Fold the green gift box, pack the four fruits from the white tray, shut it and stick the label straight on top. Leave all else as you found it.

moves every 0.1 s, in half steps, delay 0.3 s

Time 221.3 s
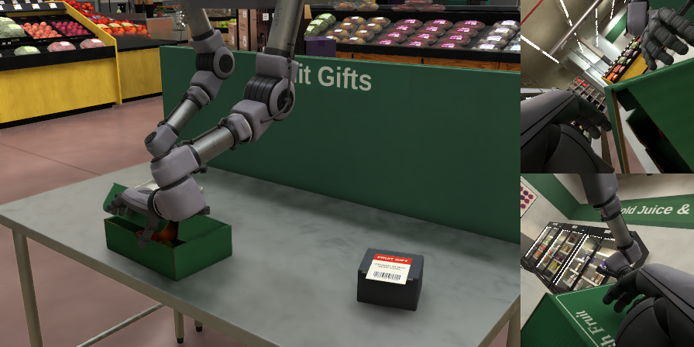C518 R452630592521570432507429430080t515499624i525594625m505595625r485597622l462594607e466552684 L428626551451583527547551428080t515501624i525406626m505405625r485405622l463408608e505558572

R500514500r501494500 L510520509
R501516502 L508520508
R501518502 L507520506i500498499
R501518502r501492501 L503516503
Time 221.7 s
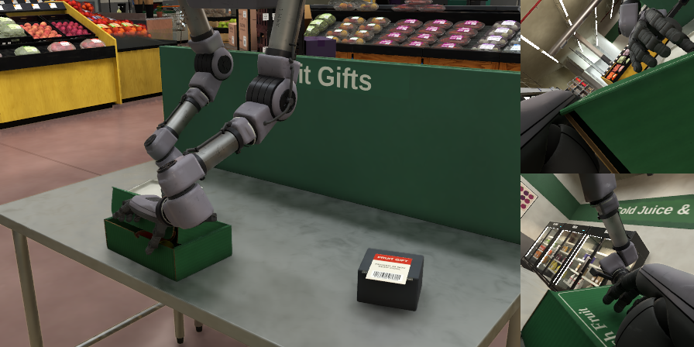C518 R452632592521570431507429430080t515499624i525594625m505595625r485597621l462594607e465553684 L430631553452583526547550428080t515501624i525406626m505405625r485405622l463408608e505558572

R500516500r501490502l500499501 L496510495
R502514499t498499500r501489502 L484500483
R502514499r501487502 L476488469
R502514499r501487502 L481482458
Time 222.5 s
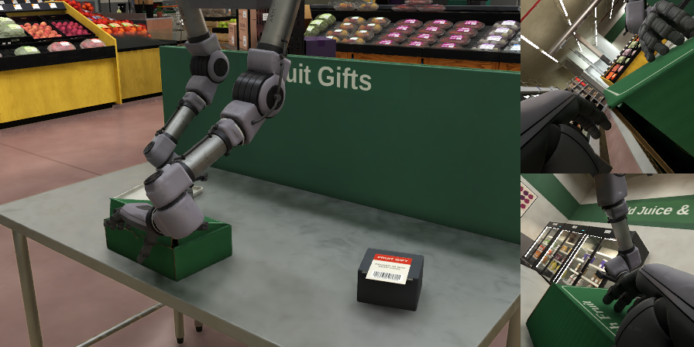C518 R452635592521570431507429430081t516499625i525594625m505595625r485598621l462592608e462554681 L426632546452584527547550427081t515501624i525404625m505405625r485405622l463408608e498553561

R501518502 L525484466
R501518502 L525486466
R501518502m500499500 L524484464
R502518504t497499499 L524484464
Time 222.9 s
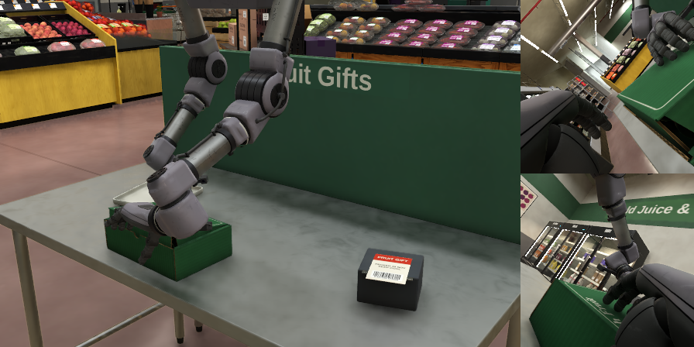C518 R452638592521570431507429430081t516499625i525594625m505595625r485595622l463592608e460555680 L431628538452584527547550427080t515501624i525405626m505405625r485405622l463408608e502553557

R502516504r501488500 L521488472
Rm500498500 L511494485
Rt496499500m500497501
Rm500496501r501488500
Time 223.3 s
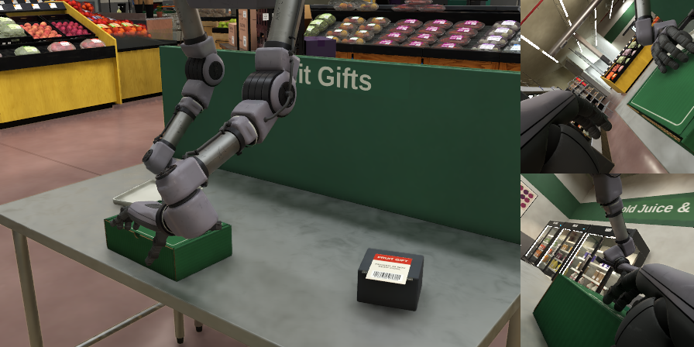C518 R452640592521570431507429430081t516499624i525595625m505596625r485595622l463592608e458556678 L436625530452584526547550427080t515501624i525405626m505405625r485405622l463408608e505552553

Ri500498500 L501500502
Rm500495501 L501500502
Ri500498501
Rt495498500
R503510503t495497500i500499501r501489501l499503499
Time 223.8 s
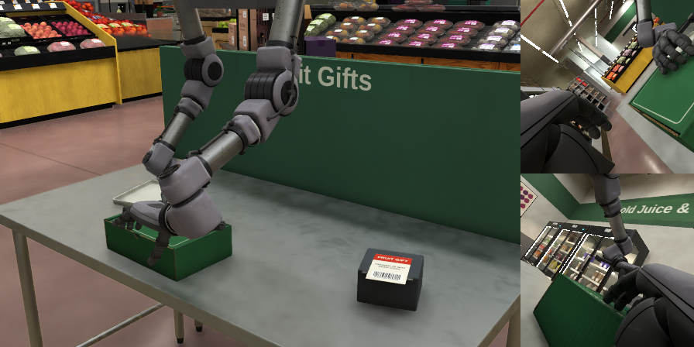C518 R452640592521570431507429430081t516500624i525595625m505597625r485595622l463592608e458556678 L437624529452584527547550427080t515501624i525405626m505405625r485405622l463408608e505552552

R508494508t495493499i500503500m500499500r501493501l499506498
R512472514t495492499i500504500m500500501r501495501
R517448519t498494499m500502500r500498501
R518434518t503500500m500504500r499507500
R518436517r499509499
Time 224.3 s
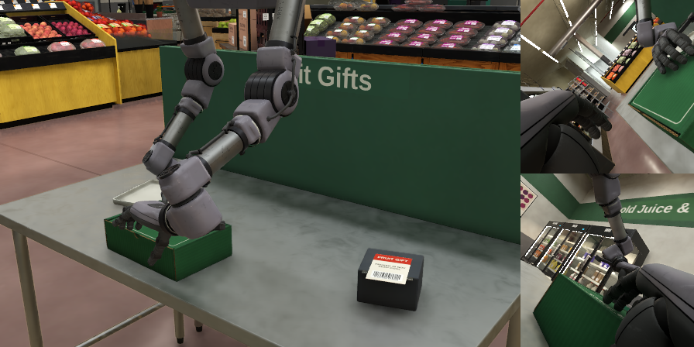C518 R453639593521570432507429430086t512495624i525597626m505595626r485591622l462595607e462555681 L437624529452584527547550427080t515501624i525405626m505405625r485405622l463408608e505552552

R513446516r499508499
R508466510t501501500
R503488503
hold
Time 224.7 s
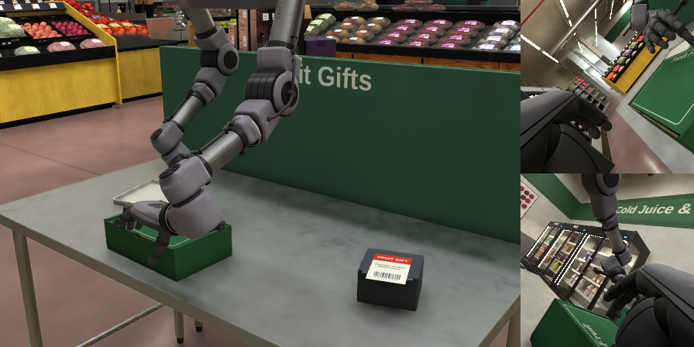C518 R457626597521571432507430429091t514493624i525599626m505599626r485597622l462596606e472547690 L437624529452584527547550427080t515501624i525405626m505405625r485405622l463408608e505552552

hold
R467482503503492501500t500502500l500498501
R431462507508482503500t500506500i500496499m500497499r500497500l501495502
R399450511513474505500m500496499r500496500
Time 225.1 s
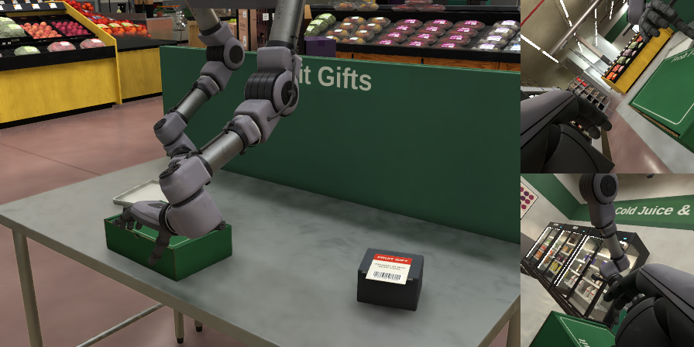C518 R457623598521570432507430429090t515494624i525599626m505600626r484600622l462596606e473546691 L437624529452584527547550427080t515501624i525405626m505405625r485405622l463408608e505552552

R384452513516470507500t500506500i500496500m500496500r500496500l501496501
R372472514518466506500t500506500i500495500m500495500r500496500l501497501
R371498512518466506500t500506500i499493500m500495500r500496500l501495501
R383514511516470507500t500506500m500495500r500496500l502493501
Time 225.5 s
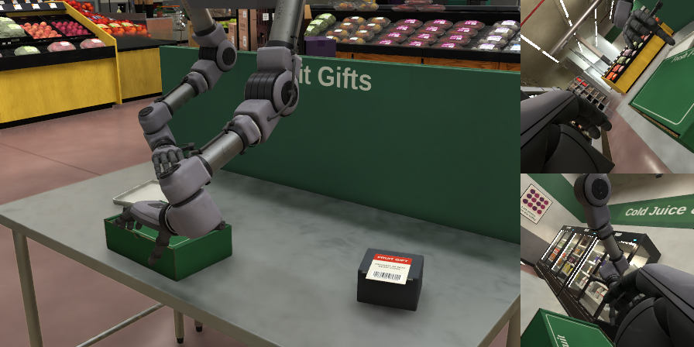C518 R442615600529575441520435427081t515500624i525595625m505596625r485597622l463591608e459549697 L437624529452584527547550427080t515501624i525405626m505405625r485405622l463408608e505552552

R407520510513476505500t500505500i499494500m500495500r500496500
R450514505508488503500t500505500i499494500m500495500r500496500l501496500
R484506502503496501500t500505500i499494500m500495500r500496500l501497500
R503502501t500505500i499494500m500495500r500496500l501497500
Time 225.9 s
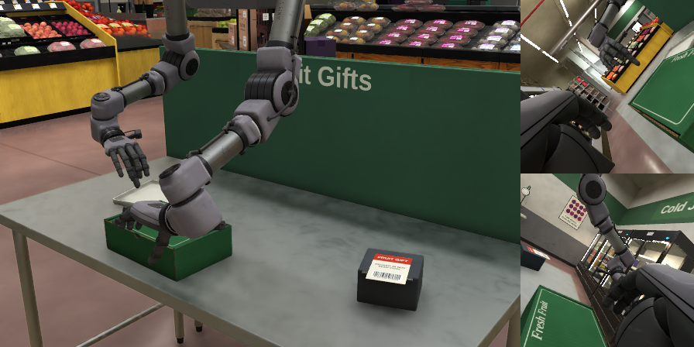C518 R416615604537583458540445426067t515507624i524588625m505590625r485592622l464583610e432553693 L437624529452584526547550427080t515501624i525405626m505405625r485405622l463408608e505552552

Rt500504500i499495500m500495500r500496500l501497500
Rt500504500i500495500m500495500r500495500l501497500
Rt500504500i500495500m500495500r500495500l501497500
Rt500504500i500495500m500495500r500495500l501497500
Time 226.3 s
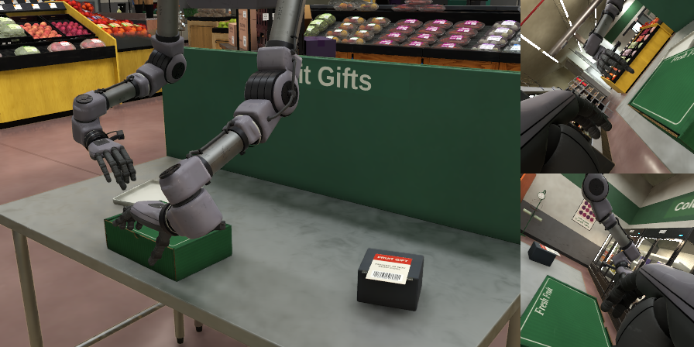C518 R412616605538584462543447427054t515513624i524580625m505584625r486587622l465579610e429554692 L437625529452584527547550427080t515501624i525405626m505405625r485405622l463408608e505552552

Rt500504500i500496500m500495500r500495500l501497500 B500502498
Rt500503500i500496500m500495500r500495500l501497500 B499508492
Rt500504500i500496500m500495500r500495500l501497500 B498515484
Ri500496500m500495500r500495500l501496500 B497523476
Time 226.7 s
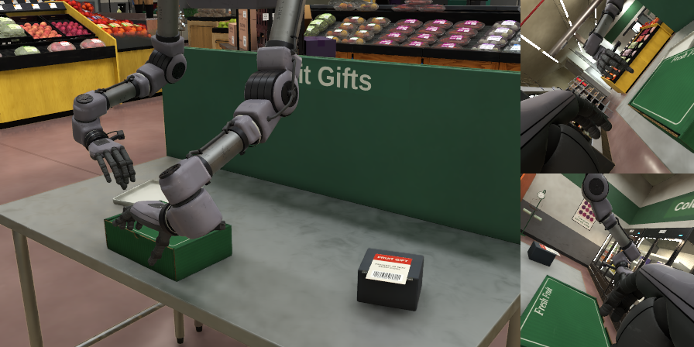C518 R412616604538584462543447427043t515517624i523574625m505577625r486580622l466575610e430554692 L437624529452584527547550427080t515501624i525405626m505405625r485405622l463408608e505552552

Rt500504500i500496500m500495500r500494500l501496500 B496530470
Rt500504500i500496500m500495500r501494500l501496500 B496537463
Rt500504500i500496500m500495500r501494500l501495500 B496543456
Rt500504500i500496500m500495500r501494500l501494500 B495548450
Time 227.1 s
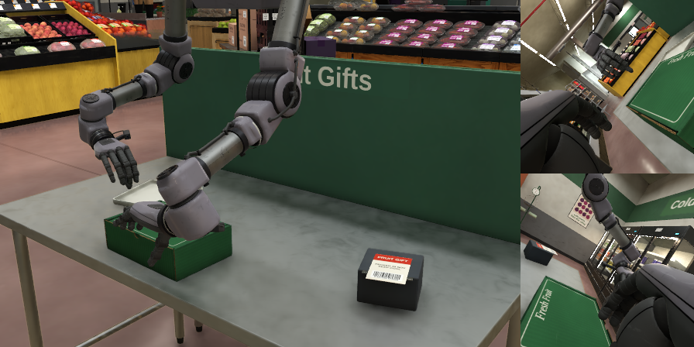C518 R417616604536584460539447424033t515521624i522569625m505571625r487574622l467571610e442554691 L437624528454584529543550425080t515501624i525405626m505405625r485405622l463408608e507552546

Rt500504500i500496500m500495500r501494500l501494500 B495554445
Rt500504500i500496500m500495500r501494500l501494500 B495559440
Rt500504500i500496500m500495500r501494500l501493500 B495563436
Rt500504500i500496500m500495500r501494500l501493500 B495565433
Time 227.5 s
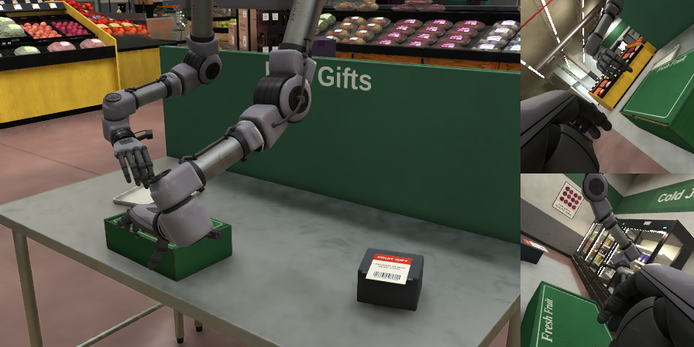C518 R429616603530584455528447420023t515526624i522564625m505565625r488566622l468564610e468554684 L439624524458584535532550420080t515501624i525405626m505405625r485405622l463408608e511552531

Rt500505500i500496500m500495500r501494500l501493499 B495568431
Rt500505500i500495500m500495500r501494499 B494569430
Rt500505500i500495500m500495500r501494499 B494570428
Rt500505500i500495500m500495500r500495500l500499500 B495570428
